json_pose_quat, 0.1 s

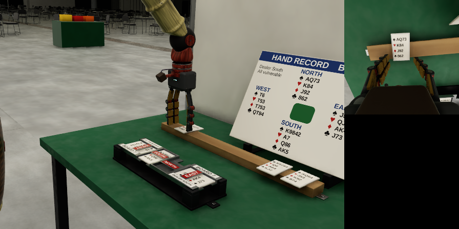R 754 -71 918, 4 0 -100, -7 -100 0, 76. Base. Camera -21 -907 1290, 63 72 -29, 76 -65 4
{"arm": {"position": [0.754, -0.071, 0.918], "rotation": [0.001, 0.999, -0.035, 0.019], "gripper": 0.076}, "base": [0.000, 0.000, 0.000]}

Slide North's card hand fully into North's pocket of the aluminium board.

{"arm": {"position": [0.755, -0.071, 0.907], "rotation": [0.001, 0.999, -0.036, 0.020]}}
